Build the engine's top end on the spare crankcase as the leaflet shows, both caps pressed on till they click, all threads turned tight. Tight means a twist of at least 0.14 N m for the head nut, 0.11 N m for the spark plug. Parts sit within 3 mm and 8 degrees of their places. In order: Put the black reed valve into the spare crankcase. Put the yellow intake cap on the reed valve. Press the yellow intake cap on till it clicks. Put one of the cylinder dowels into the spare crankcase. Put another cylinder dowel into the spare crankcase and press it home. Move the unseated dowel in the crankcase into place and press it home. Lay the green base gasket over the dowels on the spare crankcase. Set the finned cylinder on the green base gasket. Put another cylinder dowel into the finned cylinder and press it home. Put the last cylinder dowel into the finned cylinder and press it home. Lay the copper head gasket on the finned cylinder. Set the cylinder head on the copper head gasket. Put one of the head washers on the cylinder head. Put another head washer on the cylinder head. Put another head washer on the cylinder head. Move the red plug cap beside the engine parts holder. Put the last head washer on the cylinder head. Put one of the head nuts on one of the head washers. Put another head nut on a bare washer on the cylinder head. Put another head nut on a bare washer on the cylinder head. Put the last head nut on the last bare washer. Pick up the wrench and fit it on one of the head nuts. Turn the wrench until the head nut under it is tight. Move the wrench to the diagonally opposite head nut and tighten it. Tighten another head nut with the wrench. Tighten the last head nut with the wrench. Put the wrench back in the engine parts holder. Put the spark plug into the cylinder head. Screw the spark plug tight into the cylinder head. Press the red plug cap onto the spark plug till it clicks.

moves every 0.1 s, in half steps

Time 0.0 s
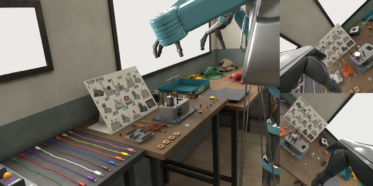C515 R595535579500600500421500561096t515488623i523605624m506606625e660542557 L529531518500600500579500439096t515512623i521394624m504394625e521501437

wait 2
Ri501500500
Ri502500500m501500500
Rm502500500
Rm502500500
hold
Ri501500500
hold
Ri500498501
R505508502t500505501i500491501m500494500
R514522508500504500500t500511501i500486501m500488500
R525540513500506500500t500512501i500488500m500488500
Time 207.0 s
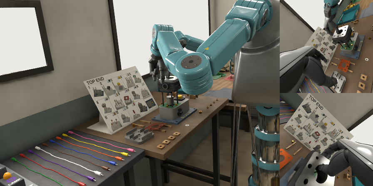C515 R525568565501600495422504562025t516527623i525567626m511568626e607538583 L514555506500600500537500407040t515491625i515416625m506457574e534534417

hold
Rt507548473
R500494500
R500490500500500500500
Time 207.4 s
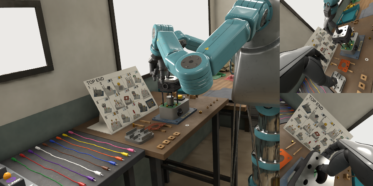C515 R525567565502600495422504562026t516526624i525566625m511568626e607538583 L514555506500600500537500407040t515491625i515416625m506457574e534534417

hold
hold
hold
Rt508549472i495470487m494475487
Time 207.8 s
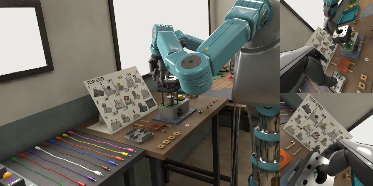C515 R525567565501600496422503562026t516526624i525566625m511568626e607538583 L514555506500600500537500407040t515491625i515416625m506457574e534534417

R503504499t504528490i496484495m496485494
Rt501500500i502500500m500500501
Rt501499500i503500500m501501500
R503500497t500498500i502501500m501501500
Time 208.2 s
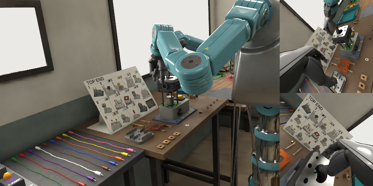C515 R525567566501600496422503562030t516525624i525569626m511571627e607538583 L514555506500600500537500407040t515491625i515416625m506457574e534534417

Rt500498499i501500499m501501499
Rt500497499i501501499m501501499
Rt500493500i499506499m499506499
Rt499495501i498506500m496506499
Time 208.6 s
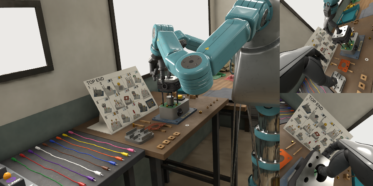C515 R525567565501600495422504562039t516520623i526574625m512575626e607538583 L514555506500600500537500407040t515491625i515416625m506457574e534534417

Ri495505500m493505499
Ri496500500m496500500
Rt500501500m496497500
Ri499498500
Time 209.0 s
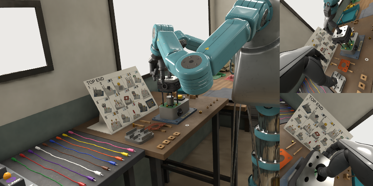C515 R525567565501600495422504562042t515519624i521575625m505576625e607538583 L514555506500600500537500407040t515491625i515416625m506457574e534534417

hold
Rm499499500
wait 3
R500488500e496486509
R502476501e492474518
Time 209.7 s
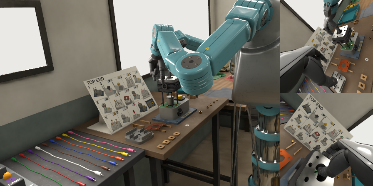C515 R525567565501600495422504562041t515519624i521575625m504575625e607537584 L514555506500600500537500407040t515491625i515416625m506457574e534534417

R505468498500498500500e495476517
R511470494502496501500t500496500i500504500m500503500
R523474484507492505500t500491500i500509500m500509500
R533484475510488507500t500486500i500514500m500514500
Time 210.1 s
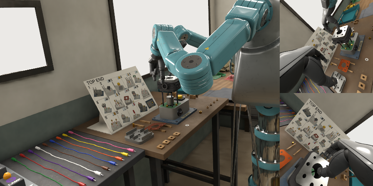C515 R527561564500600498420501560047t515516624i521578625m504578625e607534587 L514555506500600500537500407040t515491625i515416625m506457574e534534417

R528496475508488506500t500483500i500516500m500517500
R518506484505492504500t500482500i500517500m500517500
R508508492t500482499i500516499m500518500
R503504497502498501500t500482496i500517496m500518497
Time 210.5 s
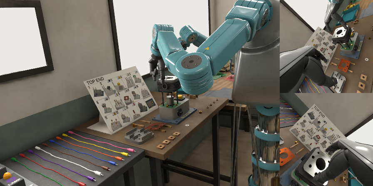C515 R532561560496600502416496555091t515494624i521600625m504600626e610537588 L514555506500600500537500407040t515491625i515416625m506457574e534534417

R500500500t500484493i500516493m500517494
Ri500511494
hold
Rt501498499
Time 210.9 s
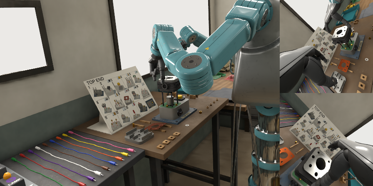C515 R532561560496600502416496554096t515479618i521615619m504616620e610537588 L514555506500600500537500407040t515491625i515416625m506457574e534534417

Rt500499500
R497500501
hold
hold
